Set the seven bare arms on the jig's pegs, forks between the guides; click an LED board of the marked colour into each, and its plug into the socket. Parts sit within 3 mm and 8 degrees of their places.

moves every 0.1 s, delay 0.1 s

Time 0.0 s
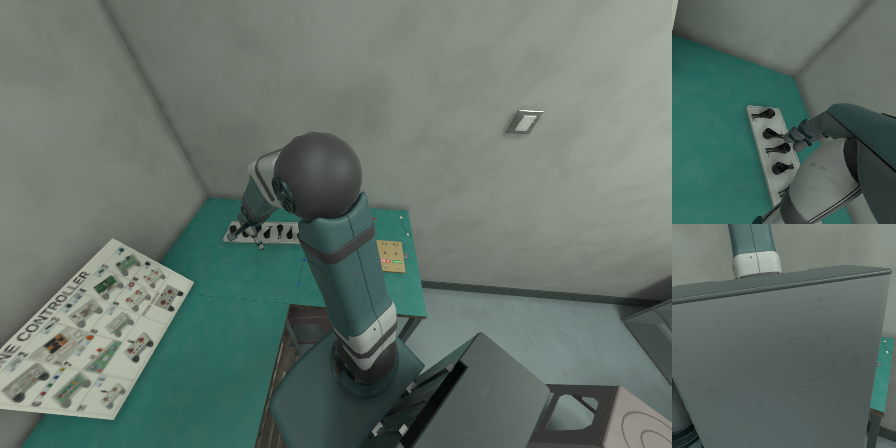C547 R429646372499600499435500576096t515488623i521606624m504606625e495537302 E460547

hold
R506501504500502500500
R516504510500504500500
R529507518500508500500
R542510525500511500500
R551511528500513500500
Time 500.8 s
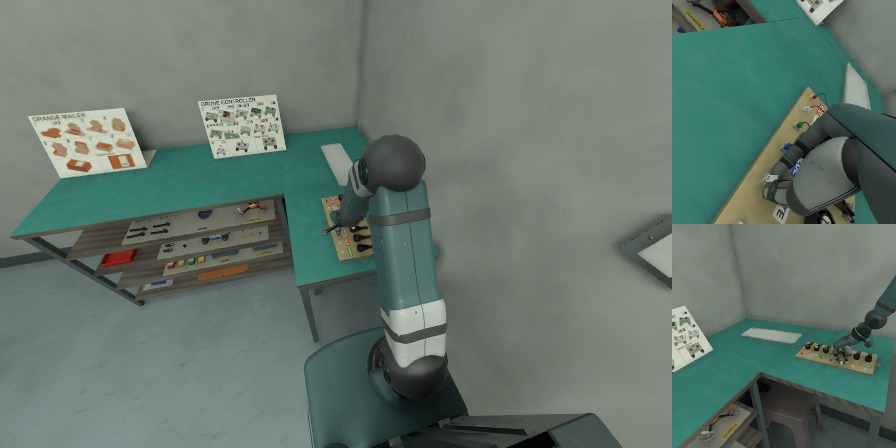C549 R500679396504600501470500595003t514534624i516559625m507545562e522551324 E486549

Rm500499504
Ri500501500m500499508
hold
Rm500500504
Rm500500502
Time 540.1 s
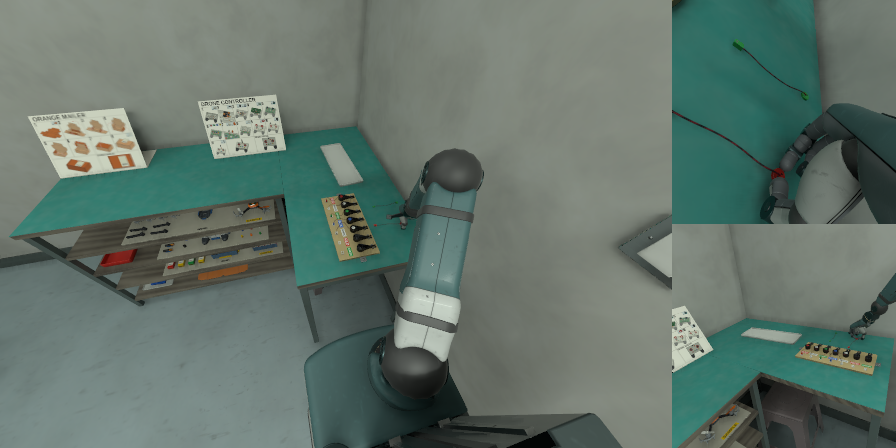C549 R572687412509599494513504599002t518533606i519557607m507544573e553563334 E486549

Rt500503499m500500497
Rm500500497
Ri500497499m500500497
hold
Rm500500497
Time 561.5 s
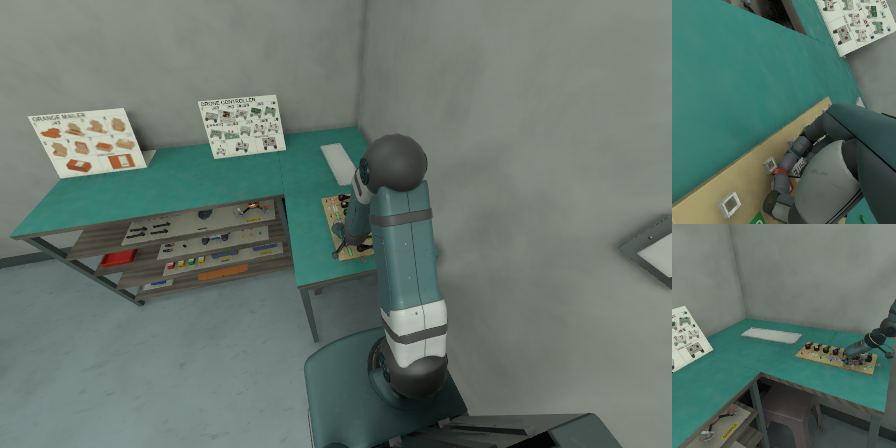C549 R507683386521597516447498585000t518536606i519554608m506544565e522551323 E486549

R498499500499501501500
R498500499t500503499i501496498m500501499
R498500499
R498499499500500501500m500501498
R498500500
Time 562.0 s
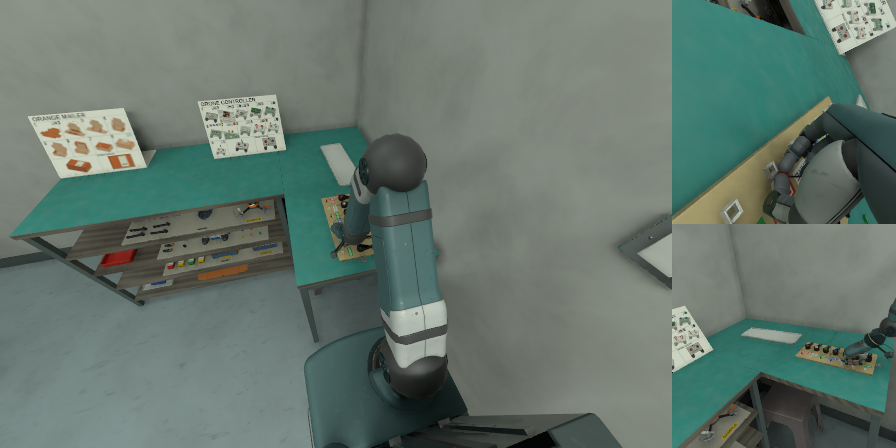C549 R506683386519597514448498586000t518536606i519554608m506544565e522550323 E486549

R498500500t501504498m500500499
Rt501505498i500495498m500500499
R499499500499501501500i501495498
R501498500498506504500t502506497
R503497500496512508500t502507497i501494497
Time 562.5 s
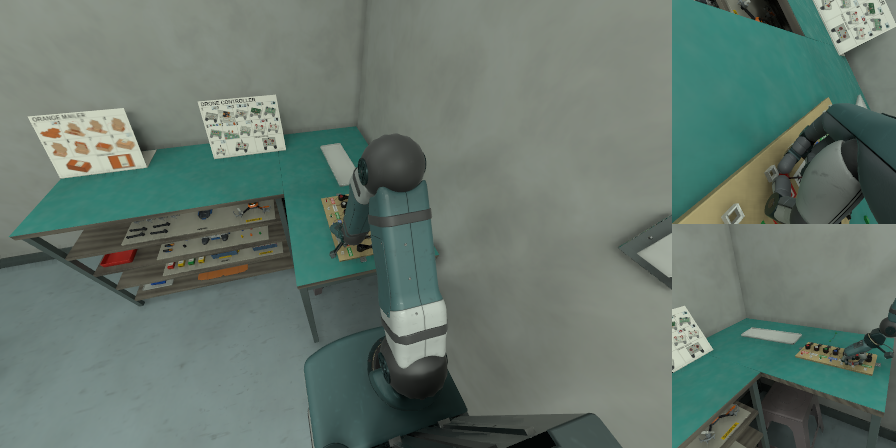C549 R505683386518598513450498586000t516535606i519553608m506545563e522550323 E486549

R504496499496514509500
R504497499496514509500t502506497i500495497m500500499
R503498499497514510500i501495497
R501499499497513510500
R500499499498508506500
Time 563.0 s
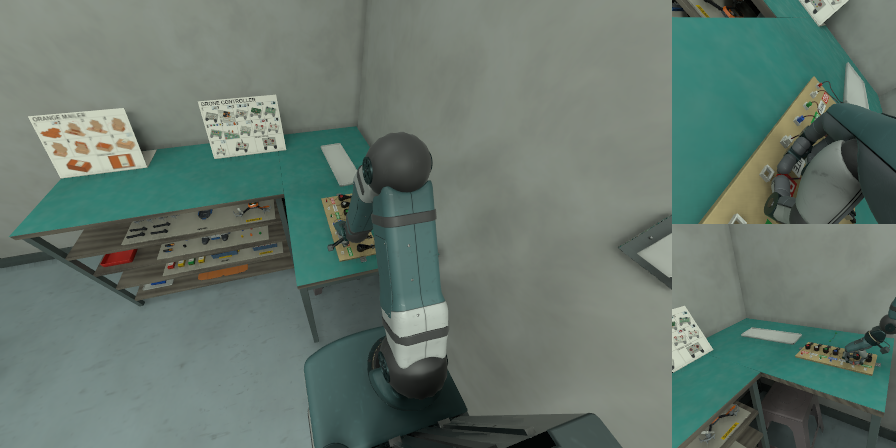C549 R506682385503600504473497596000t517535607i519553608m506545563e523549322 E486549

hold
R501500500
hold
hold
Rt501504498i501497498m500500501
R501503501m500500502
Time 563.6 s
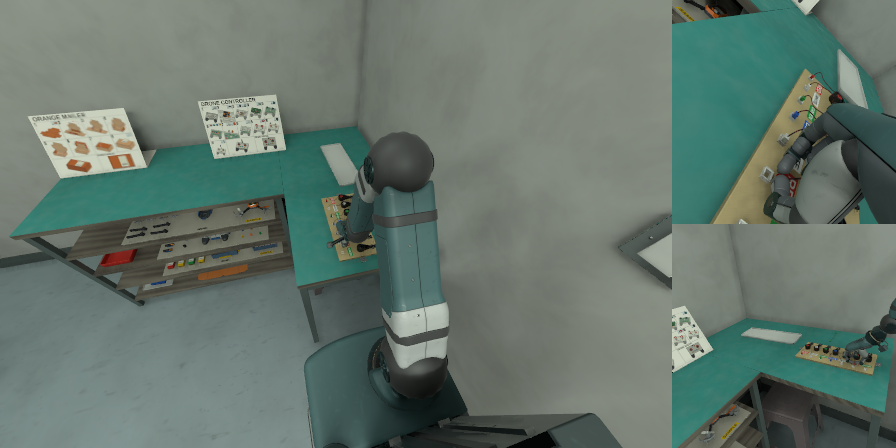C549 R506682385500600502478498597000t517535607i519553608m506545562e524549322 E486549

R503505502500500500500m500500503
R502504502
Rm500500502
hold
hold
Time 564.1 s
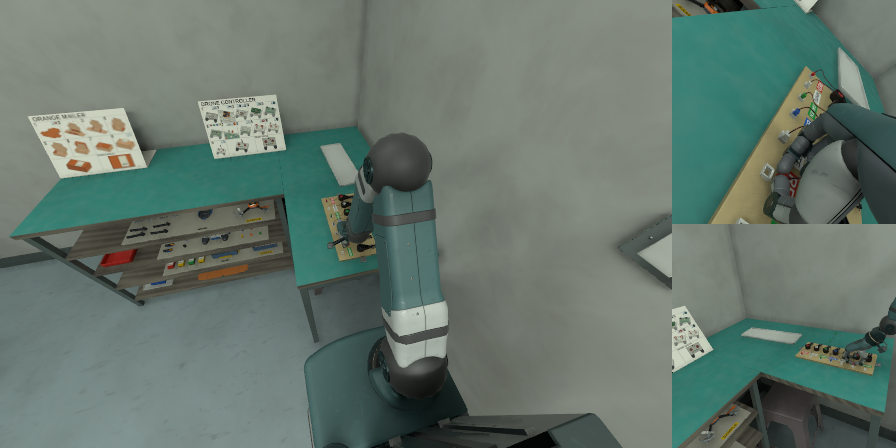C549 R506683385500600502478498598000t517535606i519553608m506545566e524550323 E486549

Ri500498499m500499501
Rt501501499i500502499m500499504
Rt501498500i499507500m500500506
Rt501497501i499508500
Rt500497500m500500505
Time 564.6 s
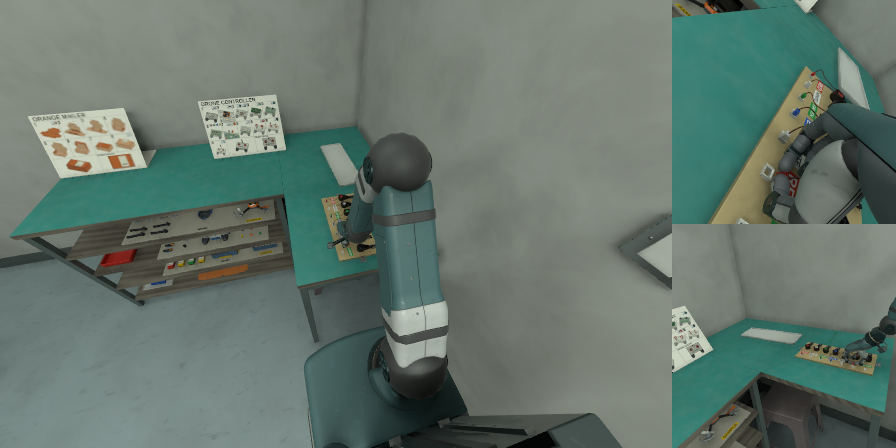C549 R506683385500600502478498598002t518534606i519559608m506544571e524550323 E486549

Rt500498500i499503500m500500502
Rm500500502
Rm500500501
hold
hold
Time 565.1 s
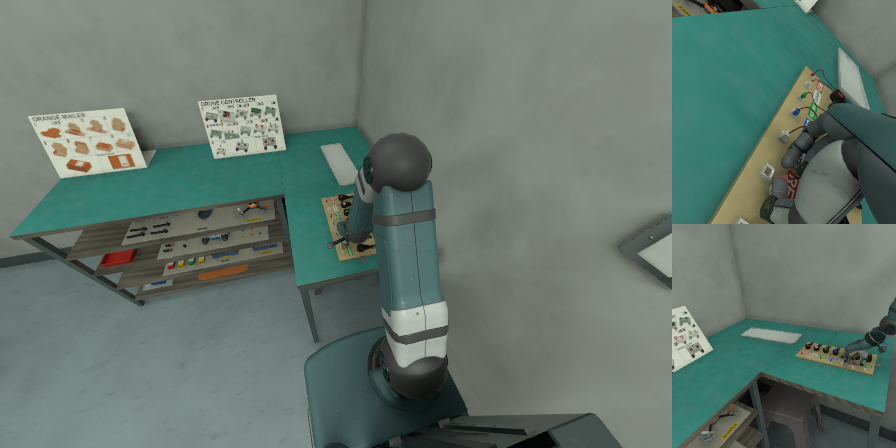C549 R506683385500600502478498598005t518532606i518562608m506544574e524550323 E486549

R501500500502493495500
R502500501505486490500
R502500501506481486500
R502501501506479484500
R502502500506482486500
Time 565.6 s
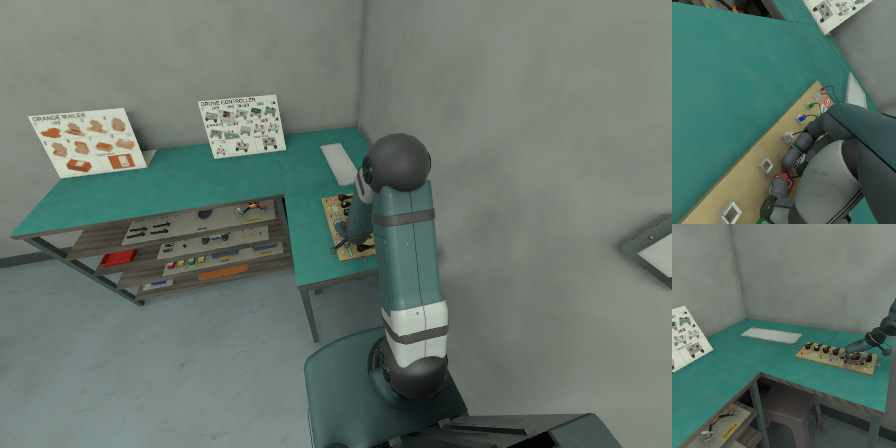C549 R508683386517598512454497589005t518532606i518562608m506544574e523550323 E486549

R501502500505487490500
R500501500502493495500
hold
hold
hold
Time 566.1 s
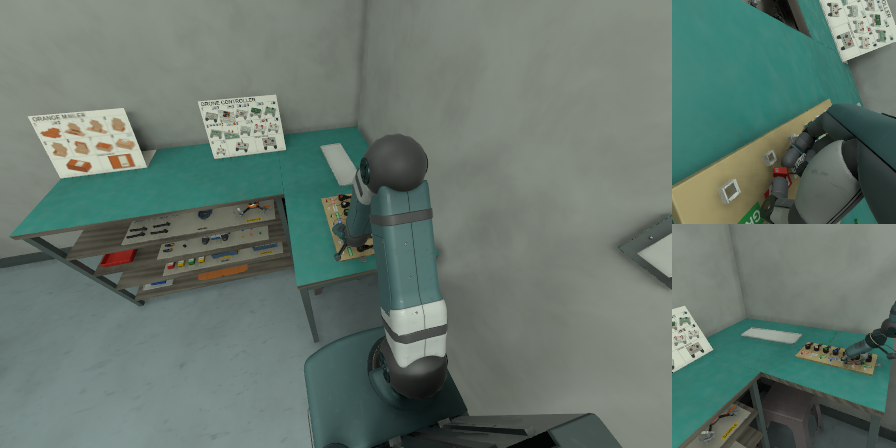C549 R508684386524595519443498582005t518532606i518562608m506544574e523551324 E486549

Rt500505500i501495500
R501499501
Ri501495500
Ri500495500
Rt500497500i500499500
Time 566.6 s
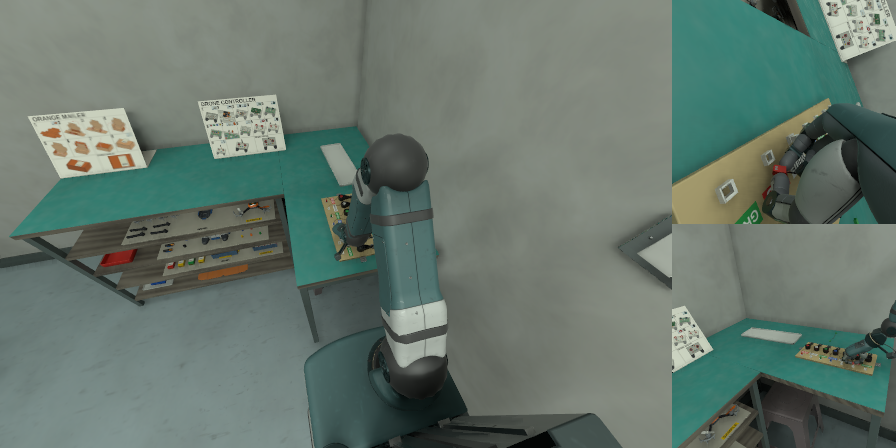C549 R508683387524595519443498582000t518536606i519557608m506544574e523551324 E486549

Rt500499499i500497499m500500499
Rt500503498i501495497m500500497
Rt500506497i501494497
Rm500500497
Ri501495498m500500497
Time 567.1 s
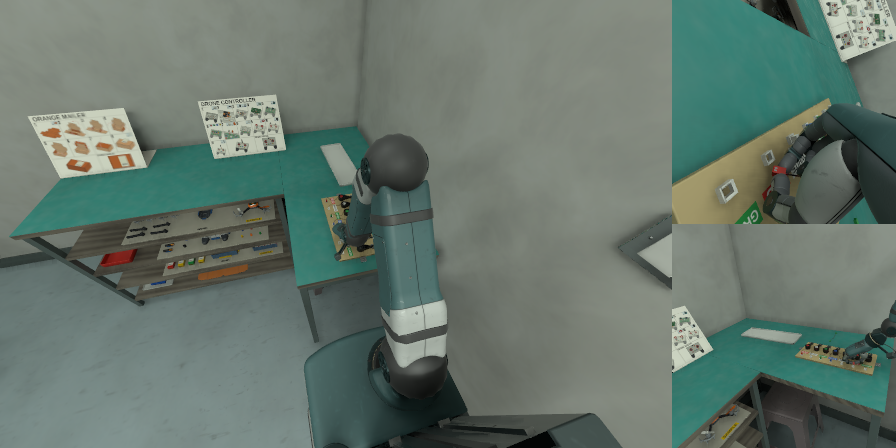C549 R508683387524595519443498582000t518536606i519554607m507544572e523551324 E486549

Rt501505498m500500497
Rm500500497
R499500501499503502500m500500497
R498500502497506505500
R499500502497506504500m500500497
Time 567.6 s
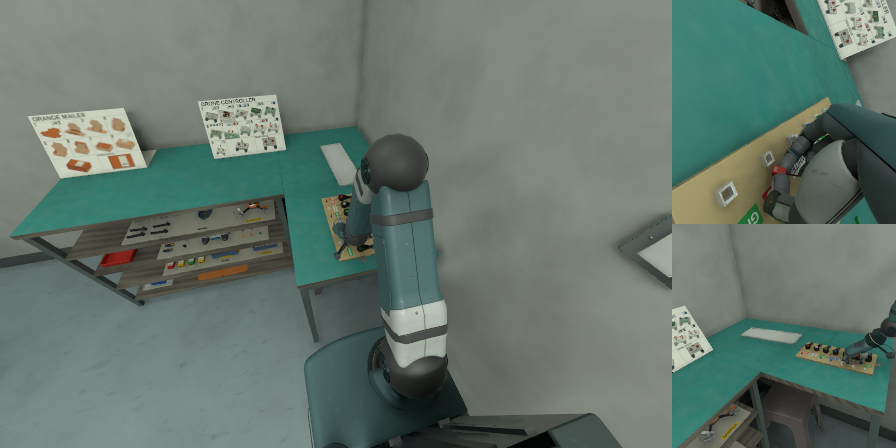C549 R508683387522596517446498584000t518536606i519554608m507544567e523551324 E486549

R500500501499503502500
Rm500500497
hold
hold
R499500499500501501500m500501499
R497500499499502502500
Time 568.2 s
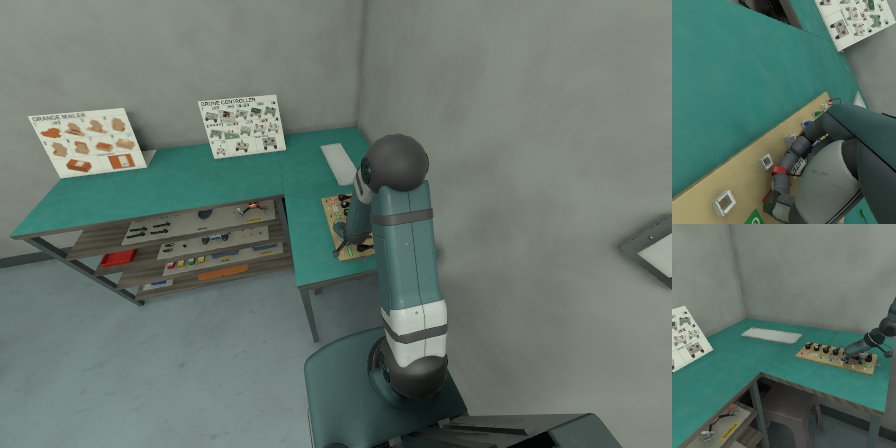C549 R508684387520597514449498586000t518536606i519554608m507544563e523551324 E486549

R497500499498503502500
R498500499498504503500
R498500499498506505500
R498500499498508506500
R498499498497509507500
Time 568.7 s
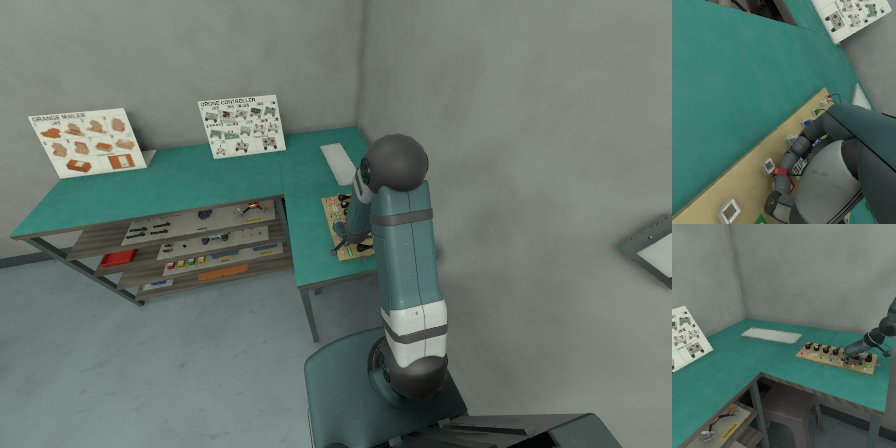C549 R506684386514598510457497590000t516536606i519554607m507545563e522551323 E486549

R498499498497509507500
R497499498498507505500
R497499498499504503500t503507497i501494497
R497499499
hold
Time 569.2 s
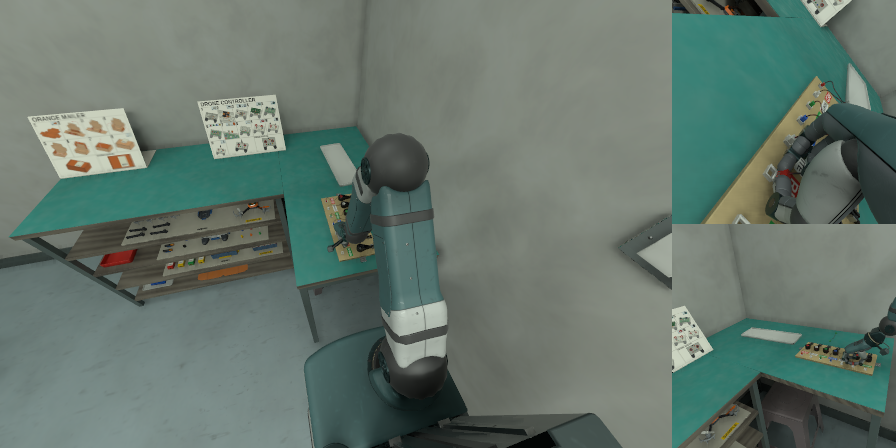C549 R505683385506600505468497595000t515536606i519554608m507545563e523550323 E486549

R499500500500500500500
hold
R501499500500501501500
R503498500499503501500
R503497500499504502500
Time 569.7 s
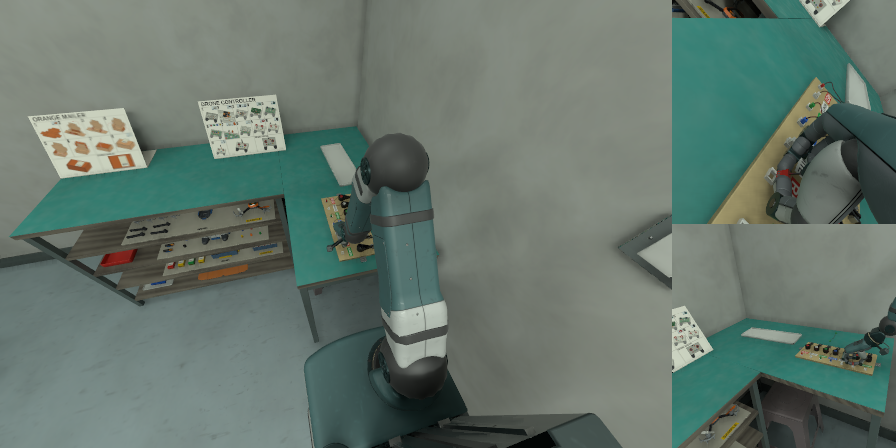C549 R505683385505600505469497595000t516536606i519553608m507545563e523550322 E486549

R502497499499504502500
R501498499500503502500
R501498499500502502500
hold
hold
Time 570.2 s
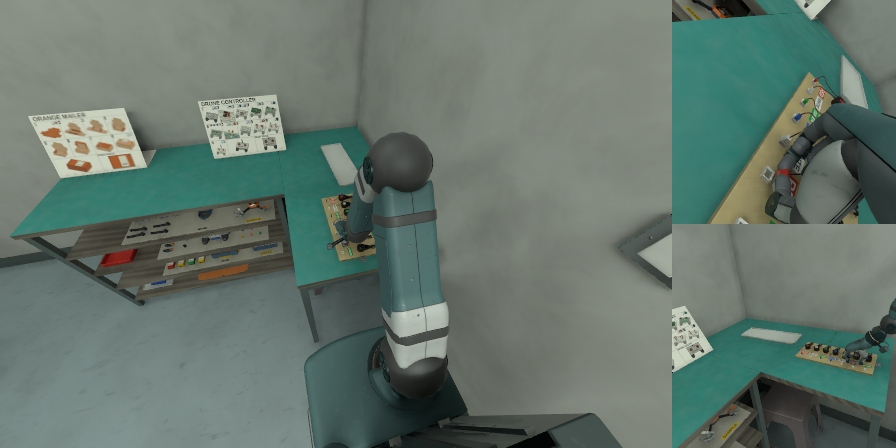C549 R506682385502600503474497597000t516536606i519553608m507545563e523549322 E486549

hold
R500500500500500500500
hold
R502502501500501500500
R504504502500502501500
R504506501
R502506500
hold
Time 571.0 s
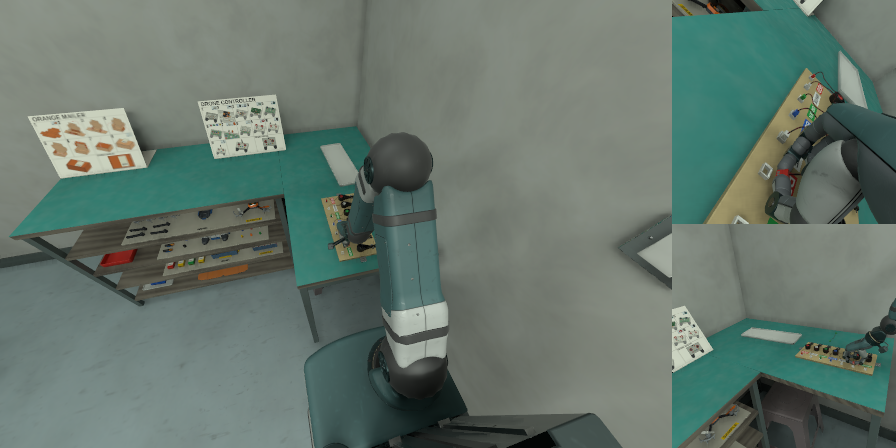C549 R507683385501600503476497597000t516536606i519553608m507545563e524550323 E486549

hold
hold
R500500500
Rt502507497
Rt502505498i501497498m500500502
Rt502501499i500503499m500499507
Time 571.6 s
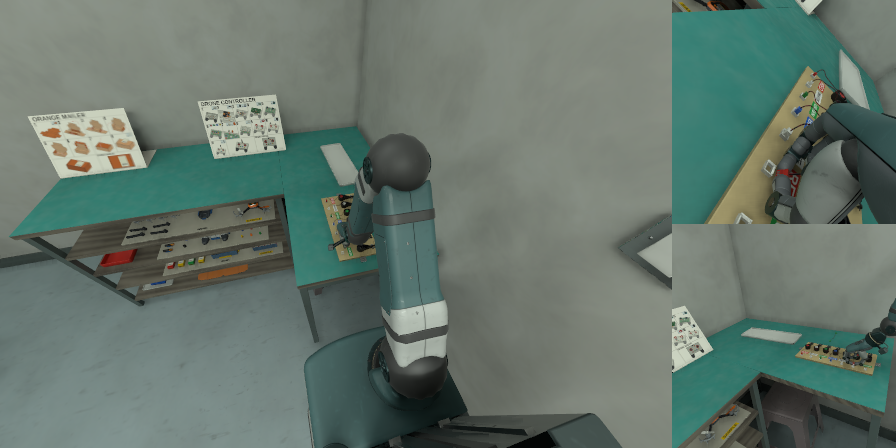C549 R507684385501600503476497597000t516536606i519553608m507545563e524551324 E486549

Rt501497500i499507500m500500508
Ri499507500m499501507
Rt501496500i499506500m499500506
Rt500498500i499502500
hold
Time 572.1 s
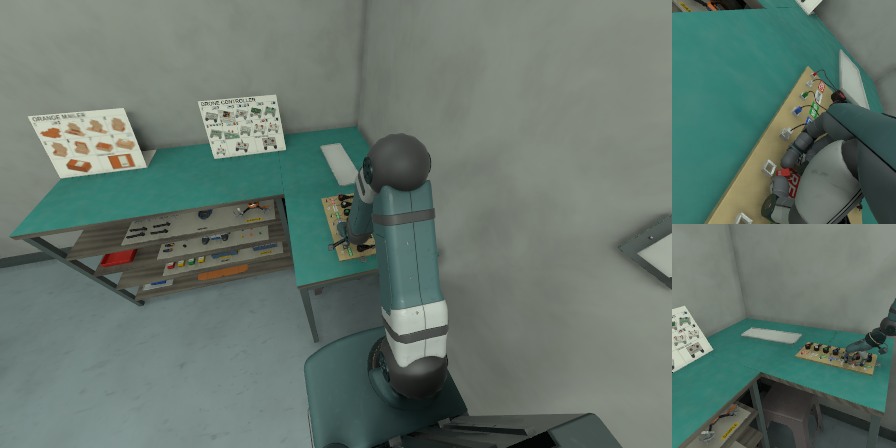C549 R507684385501600503476497597005t518533606i518562608m506544574e524551324 E486549

Ri500499500
Rt500501500
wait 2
R501500501500498498500
R502500502500496497500
R502499502501496496500
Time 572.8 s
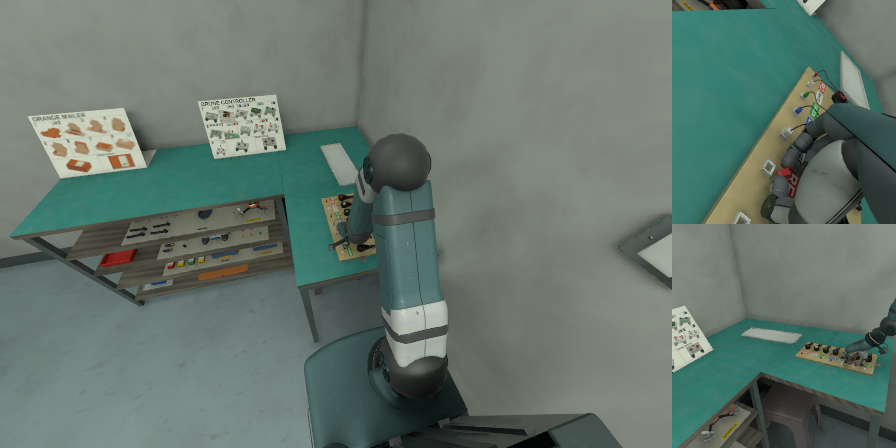C549 R507684385503600503474498597004t518533606i518561608m506544574e524551324 E486549

R502499501501496497500
R502499501501497498500
hold
hold
hold
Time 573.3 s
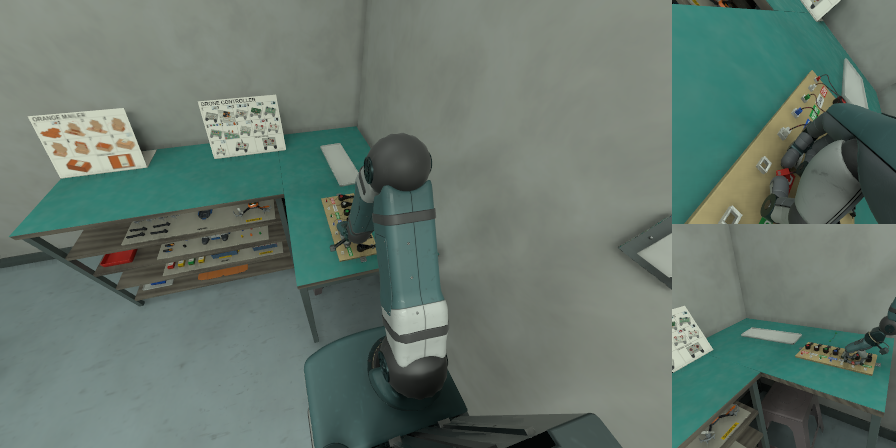C549 R508684386507600505470497595004t518533606i518561608m506544574e524551324 E486549

R500500500500498499500t500495500i500504500
R499500501501496497500
R499500501502492494500
R500500501503488491500i499501500
R500500502504486490500
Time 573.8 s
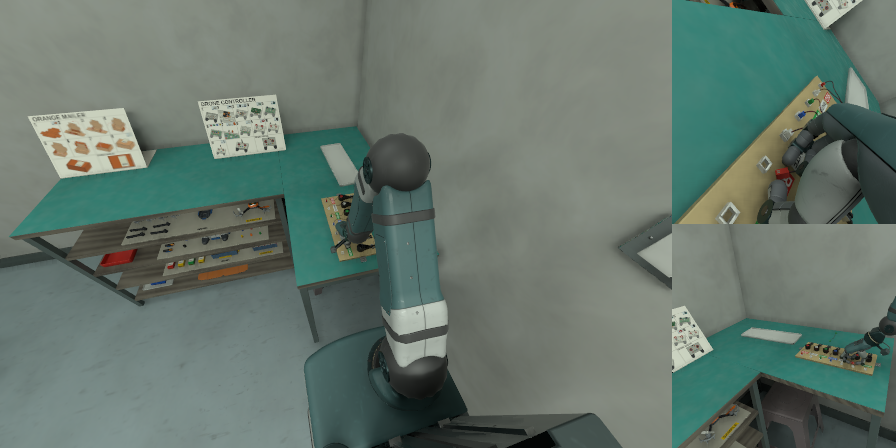C549 R508684386514599509459498591010t518529606i518565608m506544574e523551324 E486549

R500499502505486490500
R501499502506487490500
R501500501506489492500
R500501500503493495500
hold
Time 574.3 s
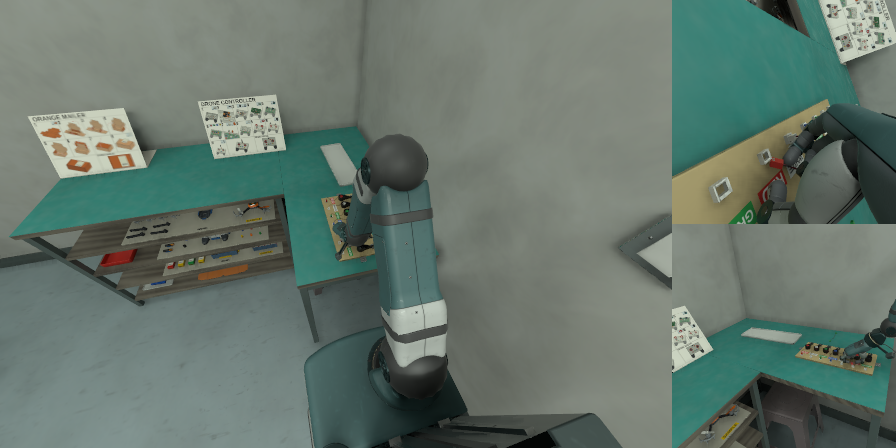C549 R509683388526594522441498580010t518529606i517565608m506544574e523551324 E486549

hold
R498500500498505504500
R497500500495509508500
R496500500495511509500
R497500500495511508500
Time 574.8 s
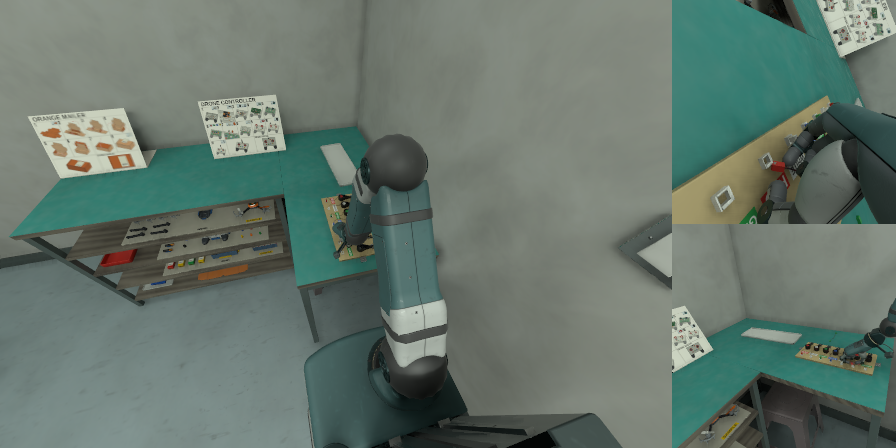C549 R508684387521597516448498585010t518529606i518564607m506544574e523551324 E486549

R498500500497507505500
R499500501499503502500i500502501
hold
Ri500503501
Rt500505501i500496501
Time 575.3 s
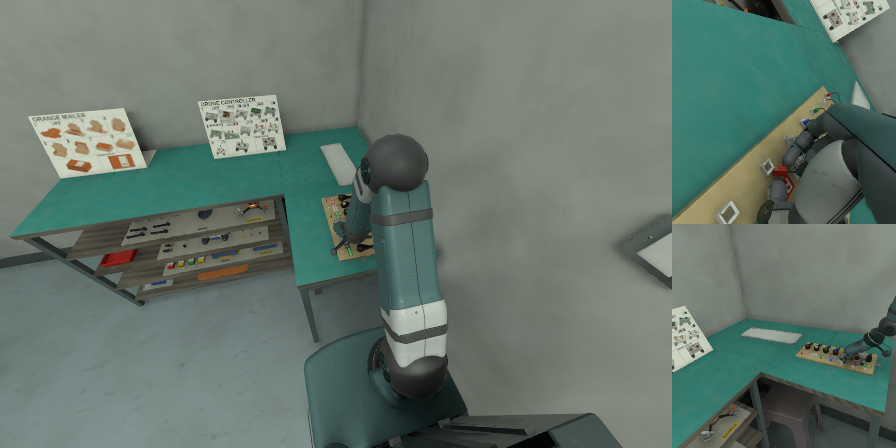C549 R507684387516598511455497589010t518529606i518564608m506544574e523551324 E486549

R500500501i500496500
Rt500504500i501495500
Rt500503500i501494500
hold
Rt500502500i501495500
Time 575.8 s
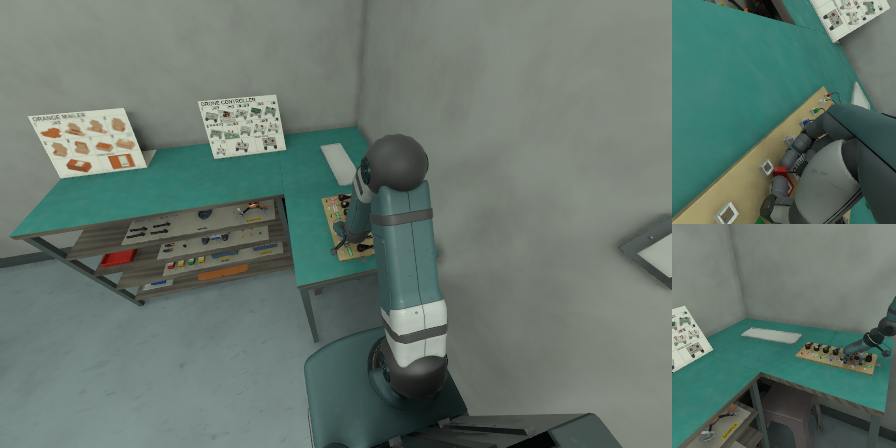C549 R507684387516598511455497589001t518534607i519557608m506544574e523551324 E486549

Rt500502499i501494499
Rt500499499
Rt500501499i500497499
Rt500504498i500496498m500500498
Rt501507497i501495497m501500497
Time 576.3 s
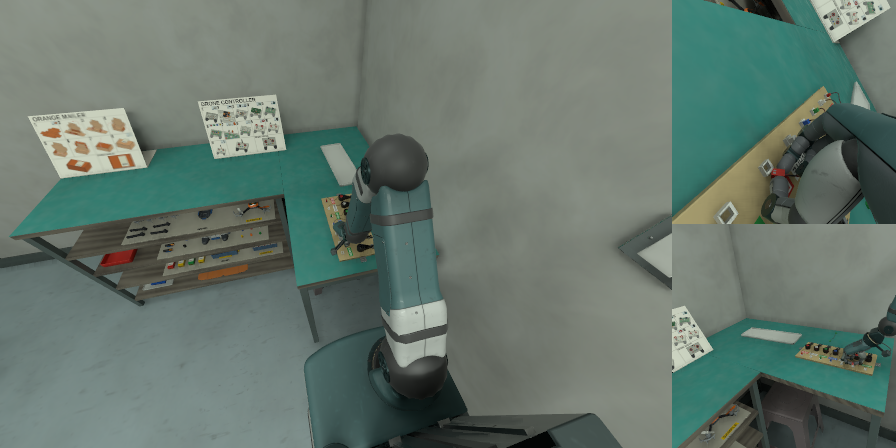C549 R507684387516598511455498589000t518534607i519553608m506544574e523551324 E486549

Rt501507497i501494497
Rm500500497
Rm500500497
Ri501494497m500500497
Rm500500497
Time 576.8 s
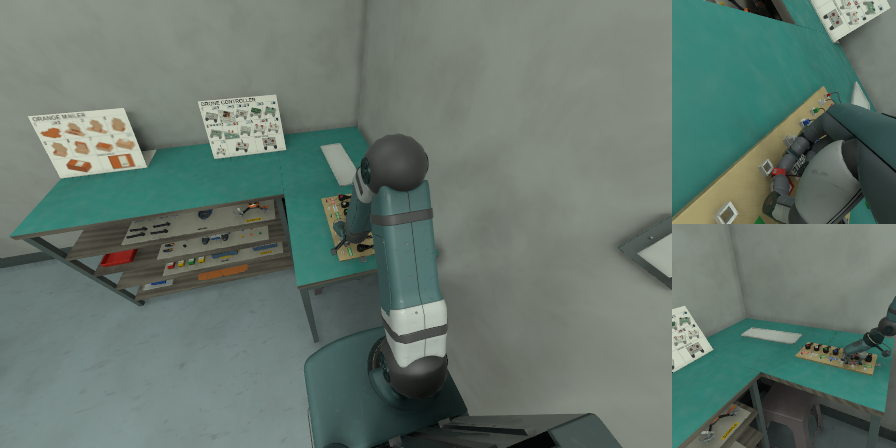C549 R507684387516598511455498589000t518535606i519552608m506544569e523551324 E486549

hold
Rm500500497
R500500498
R501500497m500500497
R500500498
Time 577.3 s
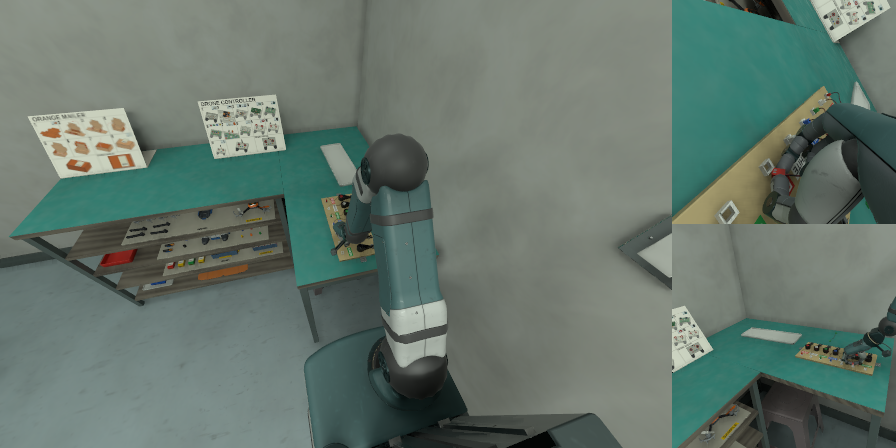C549 R507684386516598511455498589000t518535606i520552608m506544565e523551324 E486549

R499499499
R498499499499501501500t501507497m500501498
R498499499499502502500
R498499499499503503500
R498499499499504503500
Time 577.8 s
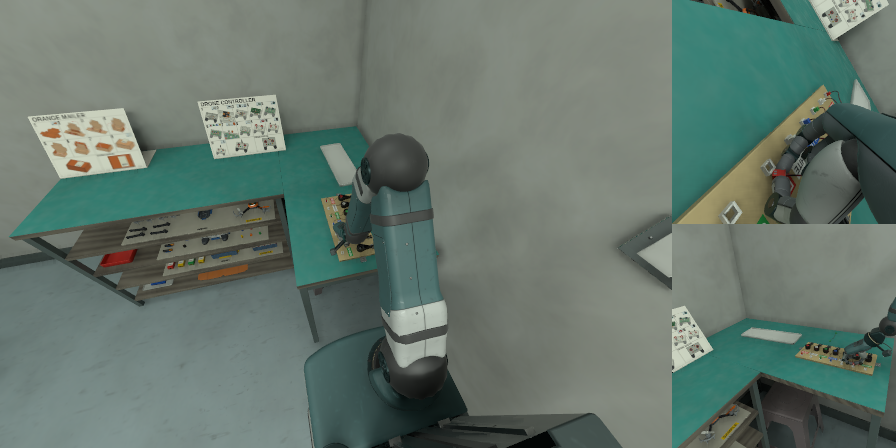C549 R506683386514599509457498590000t516535607i520552608m506545562e522551323 E486549

hold
R498499499
hold
hold
R500500500499502501500
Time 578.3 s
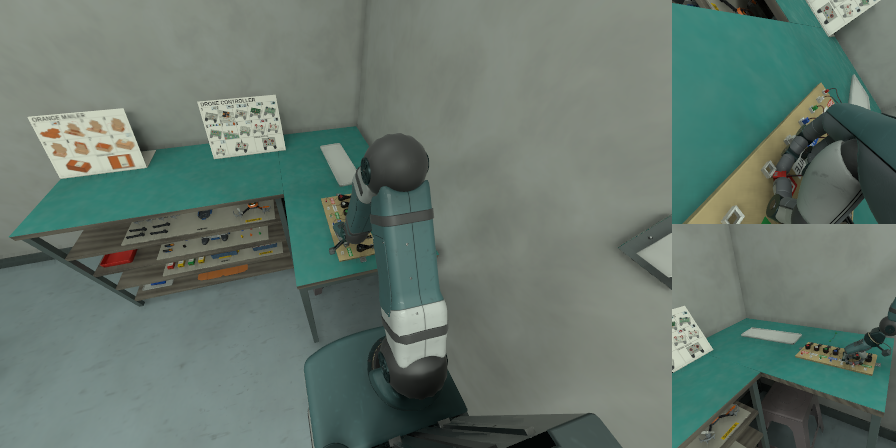C549 R506683386512599508460497591000t514535607i520552608m506545562e522550323 E486549

R501501500499504502500
hold
hold
R501500500
hold
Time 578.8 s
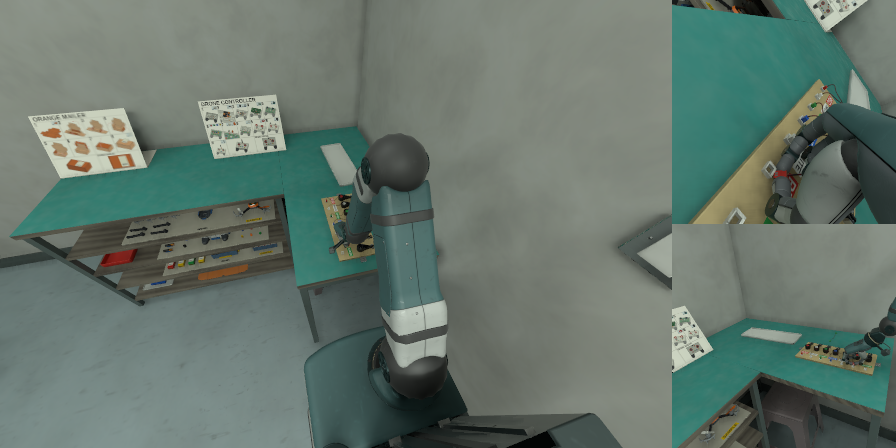C549 R506684386510599507463497593000t516535607i520552608m506545562e523551323 E486549

hold
Rm500500501
Rt502504498i500498498m500499503
Rt501499500i499506499m500499506
Rt501496500i499511500m500498508
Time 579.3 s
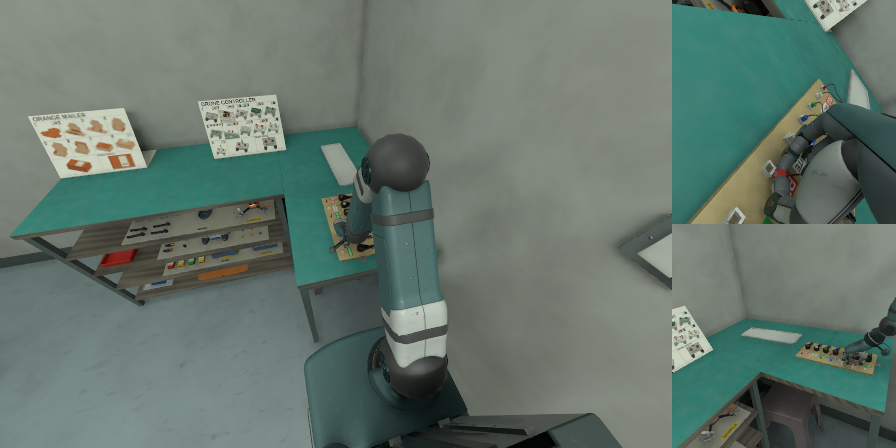C549 R506684386510599507463497593000t516535607i520554608m506544565e523551323 E486549

Ri498510500m500499508
Rm500500506
Ri499502500
hold
R500500500499501501500
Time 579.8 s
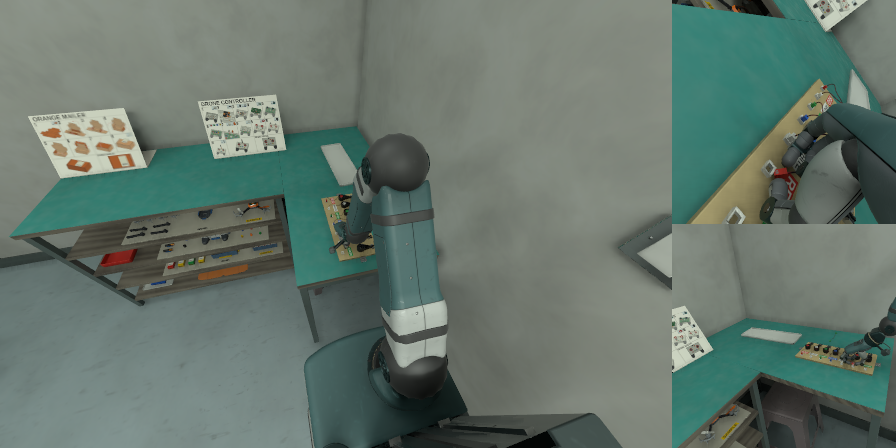C549 R507684386510599507463497593007t517531607i518563608m506543574e523551323 E486549

R501500500499504503500
R501500500498508505500
R502500500498510507500
R502500500498511508500
R502500500498512508500
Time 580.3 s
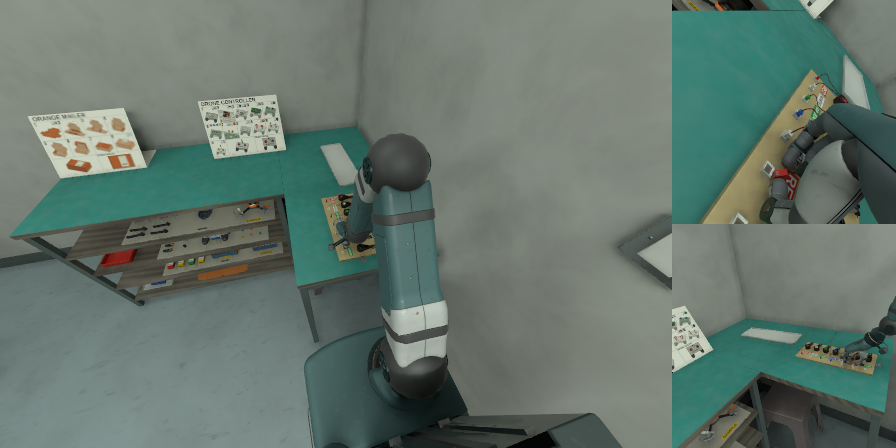C549 R507684386501600503476498597007t517531607i518563608m506543574e524551324 E486549

R501500499499511508500
R501500499500507505500
hold
hold
R499499500
